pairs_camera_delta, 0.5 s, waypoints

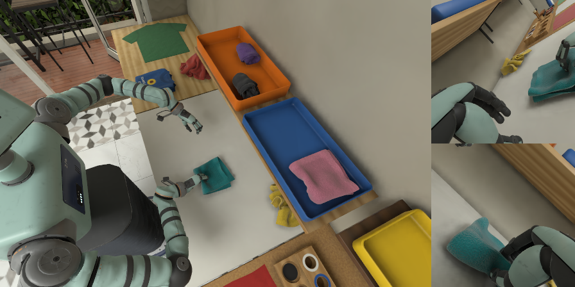R -60 170 938, 45 15 88, 76 -58 -29, 6, tips 13 33 102, 17 52 105, 4 51 105. L -103 -60 956, 20 64 74, -90 -18 40, 29, tips 12 -19 104, 18 -60 106, 3 -60 105. Base. Camera 1696, 1 -51 -86

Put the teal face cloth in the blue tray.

R: position x=+4 y=-5 z=-9 rotation rx=+0.0 ry=+0.0 rz=+0.1 grip=-6 thumb thumb_x=+1 thumb_y=+15 thumb_z=-6 index index_x=+0 index_y=-14 index_z=-5 middle middle_x=+0 middle_y=-7 middle_z=-3 | L: position x=+0 y=+0 z=+0 grip=-1 thumb thumb_x=+0 thumb_y=+0 thumb_z=+0 index index_x=+0 index_y=+0 index_z=+0 middle middle_x=+0 middle_y=+0 middle_z=+0 | base forward=+0 left=+0 turn_left=+0.0
